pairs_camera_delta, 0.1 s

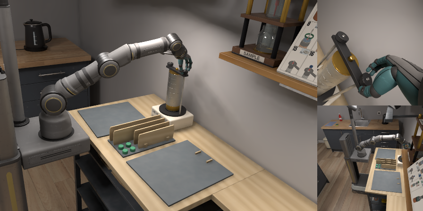R 132 -175 1507, 7 84 53, 60 -46 65, 37, tips 12 14 104, 20 64 105, 5 64 105. Base. Camera 1663, 8 -89 -44

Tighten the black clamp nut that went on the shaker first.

position x=+1 y=+1 z=-1 rotation rx=+3.2 ry=-2.1 rz=+0.4 grip=+1 thumb thumb_x=+0 thumb_y=+0 thumb_z=+0 index index_x=+0 index_y=+1 index_z=+0 middle middle_x=+0 middle_y=+0 middle_z=+0 | base forward=+0 left=+0 turn_left=+0.0
